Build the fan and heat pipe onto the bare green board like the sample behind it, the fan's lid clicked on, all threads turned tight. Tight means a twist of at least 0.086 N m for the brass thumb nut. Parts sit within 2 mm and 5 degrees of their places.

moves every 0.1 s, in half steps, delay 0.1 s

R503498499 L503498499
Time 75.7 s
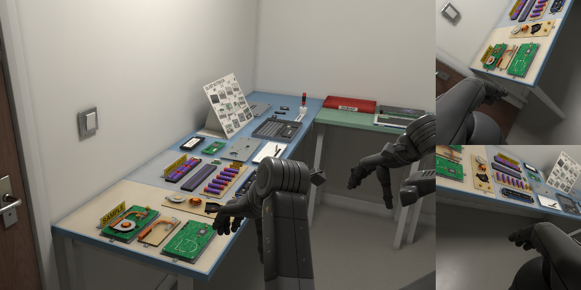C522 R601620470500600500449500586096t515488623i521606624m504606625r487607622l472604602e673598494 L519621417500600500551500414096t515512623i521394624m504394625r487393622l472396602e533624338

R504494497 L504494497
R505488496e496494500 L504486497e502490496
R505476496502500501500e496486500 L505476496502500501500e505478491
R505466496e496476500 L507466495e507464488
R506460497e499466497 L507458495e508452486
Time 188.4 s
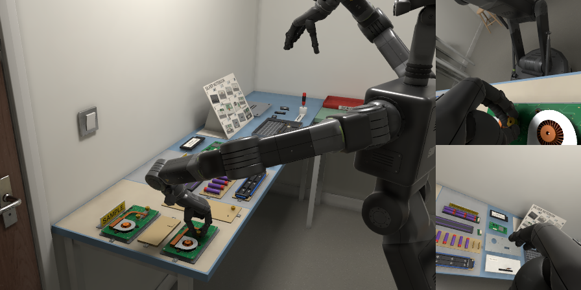C522 R571544583500600500429500571096t515488623i521606624m504606625r487607622l472604602e643526615 L489673503501600501400501499004t516462624i524441625m506444624r490457556l478458551e517592466

L504496500497584501500
L504496497497576501500
L504496497497568501500t502485495i497512496m500502500e496488520
L504496497499558502500
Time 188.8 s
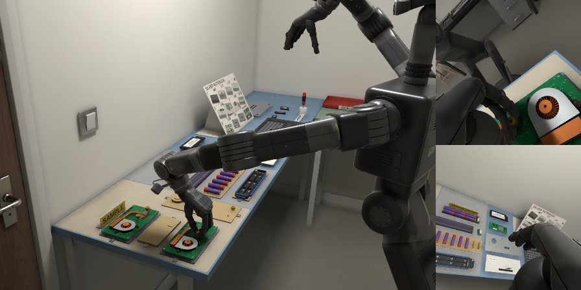C522 R572544583500600500429500571096t515488623i521606624m504606625r487607622l472604602e643526615 L490673504501600501413501550000t509459622i525441625m506448623r490457556l478458551e517591471

L502496496499550502500t507489497i497513496
L502496496500532500500t507488496i497514495
L500496496498516499500t507487495
hold
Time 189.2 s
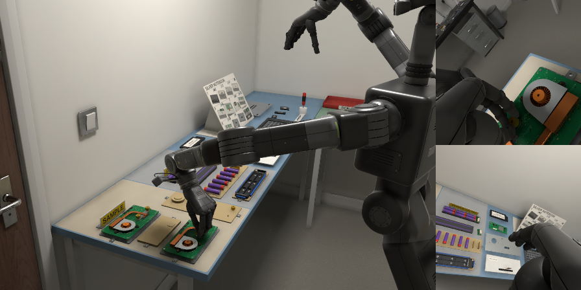C522 R572544583500600500429500571096t515488623i521606624m504606625r487607622l472604602e643526615 L490673504501600501431500572000t510460623i524441626m506448623r490457556l478458551e516590472

Lt507485495i497515494
hold
L500496496499496502500t504491497i498509497
L500496496499490502500t501498499i500501499
L500494496499480502500t500501500i500499500m500499500
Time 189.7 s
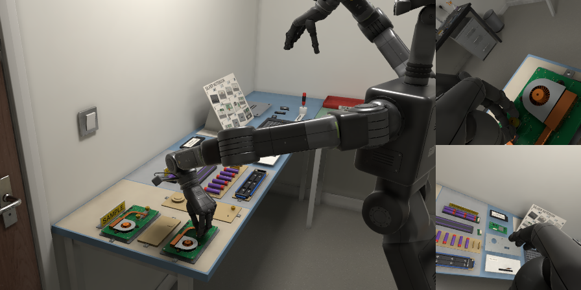C522 R572544583500600500429500571096t515488623i521606624m504606625r487607622l472604602e643526615 L490673504502600500431501572001t511460623i524440626m506448623r490457556l478458551e516590472

L500494496499470502500t500501500i500498500m500498500
L498492495499452502500t500502500i500498500m500497500
L500494496497430501500t500502500i500498500m500497500
L500494496497410501500t502506500i499496500m500492501r500501502l500501502e504508477
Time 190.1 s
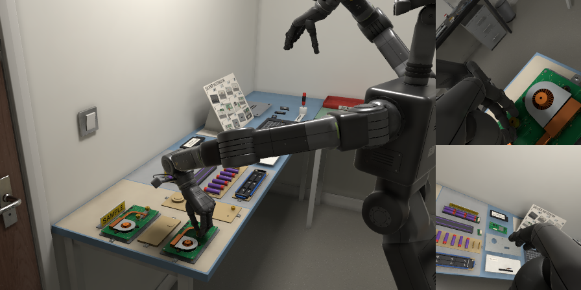C522 R571544583500600500429500571096t515488623i521606624m504606625r487607622l472604602e643526615 L490673504501600500417501555006t510463623i525438626m505446624r490457556l478458551e517591471

L501498494497400501500t504506501i499497500m501490501r500501503l500501503
L500496496499398502500t504505501i499500500m501490502r500502508l501503504
L502496496500398500500m501495501r500501506l501501505e512496441
L503496499500400500500t502501500m500500501
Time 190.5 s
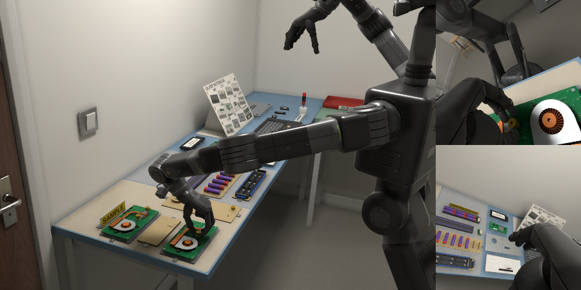C522 R571544583500600500429500571096t515488623i521606624m504606625r487607622l472604602e643527615 L489673503501600500400500496018t514468624i524435626m506435625r490459561l478461554e518592462

L503496499500400500500t501501500m500502500r500500502l500500503
L503498499500406500500r500500502
L503500499500426500500r500500502l500500502
L502502501500450500500r500500502
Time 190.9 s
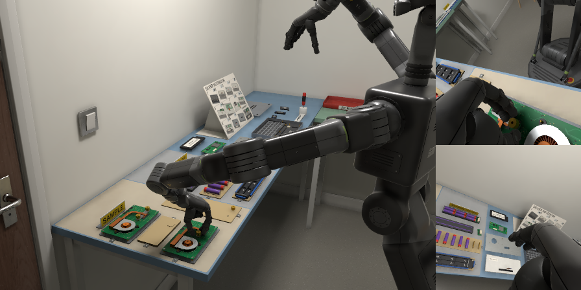C522 R572544583500600500429500571096t515488623i521606624m504606625r487607622l472604602e643527615 L489673503501600499421500438018t515469624i523436626m506437625r490460565l478461558e522590449

L504500502502476501500
L502500501
L502498501
L502498501500500500500
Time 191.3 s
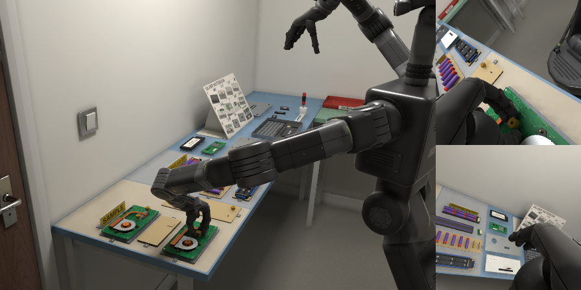C522 R572544583500600500429500571096t515488623i521606624m504606625r487607622l472604602e643527615 L489673503501600500432501426018t515469624i523436626m506437625r490460566l478461559e523589447

hold
Lt500499500i500503500m500502500
Lt500496500i500506500m500505500
Li500506500m500505500
Lt500496500i500507499m500505500
